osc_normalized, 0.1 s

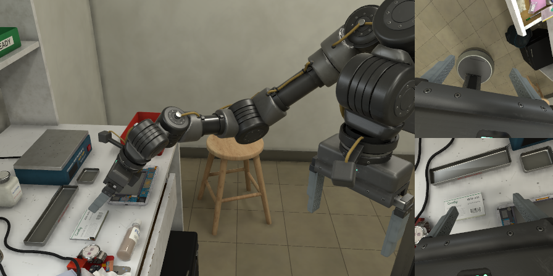R 651 -594 56, 45 -44 -77, -71 -70 -1, 110. L 527 -6 275, 0 0 -100, 0 -100 0, 110. Camera 960 191 656, -56 -67 -49, -76 65 -1

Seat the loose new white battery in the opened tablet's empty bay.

[0.081, 0.063, -0.020, -0.016, -0.015, 0.005, -1.00, 0.000, 0.000, 0.000, 0.000, 0.000, 0.000, -1.00]
